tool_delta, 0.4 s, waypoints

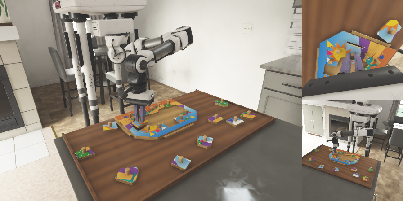R -58 383 693, 0 100 0, -92 0 38, 13. Base. Camera 1358, -1 40 91, 100 4 0

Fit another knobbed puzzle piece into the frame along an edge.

R500500504500500500495
